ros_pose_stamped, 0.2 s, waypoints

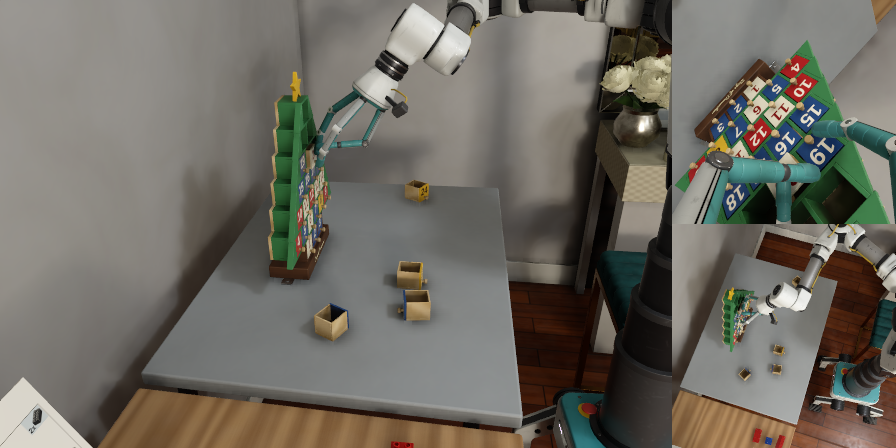R 674 -69 239, 58 11 -81, 79 15 59, 57, tips 0 30 179, 32 18 200, -33 19 200. Camera 515 976 653, 12 -88 -47, -99 -12 -5
pose: {position: {x: 0.6740, y: -0.0694, z: 0.2392}, orientation: {x: 0.605, y: 0.734, z: 0.238, w: 0.197}}
gripper: {position: 0.0570}
thumb: {thumb_x: 0.0000, thumb_y: 0.0297, thumb_z: 0.1794}
index: {index_x: 0.0325, index_y: 0.0183, index_z: 0.1997}
middle: {middle_x: -0.0329, middle_y: 0.0186, middle_z: 0.1999}

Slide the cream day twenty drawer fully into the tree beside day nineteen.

pose: {position: {x: 0.6854, y: -0.0703, z: 0.2399}, orientation: {x: 0.605, y: 0.734, z: 0.239, w: 0.197}}
gripper: {position: 0.0573}
thumb: {thumb_x: 0.0000, thumb_y: 0.0294, thumb_z: 0.1796}
index: {index_x: 0.0327, index_y: 0.0185, index_z: 0.2000}
middle: {middle_x: -0.0330, middle_y: 0.0186, middle_z: 0.1998}
